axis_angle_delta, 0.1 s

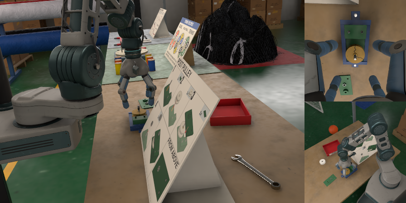R 396 132 87, 0 0 -100, -58 81 0, 107, tips 0 -63 158, 63 0 157, 0 63 158, -64 0 158. Base. Camera 176 -928 471, 24 91 -35, 96 -28 -8

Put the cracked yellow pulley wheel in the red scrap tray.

position: 0.0 0.0 -0.4; rotation: -0.48 0.50 0.72 0.1; gripper: 10.4; thumb: 0.0 0.6 0.0; index: -0.6 0.0 0.0; middle: 0.0 -0.6 0.0; ring: 0.6 0.0 0.0
